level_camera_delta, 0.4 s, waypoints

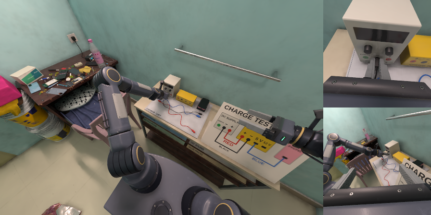R 341 361 232, -65 27 71, 76 30 58, 110. L 42 656 658, 43 63 65, 84 0 -55, 10. Base. Camera 1436, 0 79 61, 100 0 0

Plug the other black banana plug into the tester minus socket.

R501500500500500500500 L499500498500500500513 B500500500
